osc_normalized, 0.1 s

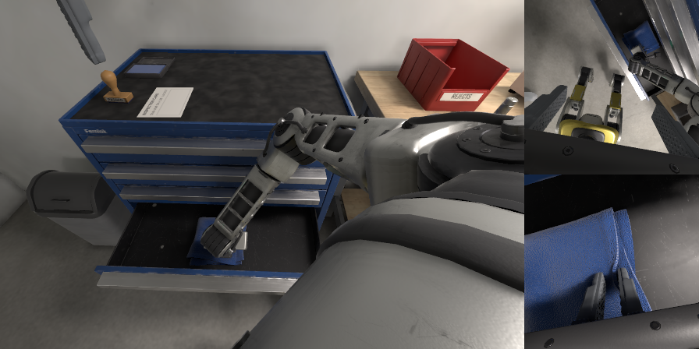R 395 -202 604, 30 -31 -90, -71 -70 0, 17. L 340 -27 1197, 0 0 -100, 0 -100 0, 110. Camera 98 -54 1260, 49 -46 -74, -68 -73 0

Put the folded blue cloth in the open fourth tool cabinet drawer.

[0.016, 0.015, 0.000, 0.000, 0.000, 0.000, 0.85, 0.000, 0.000, 0.000, 0.000, 0.000, 0.000, -1.00]
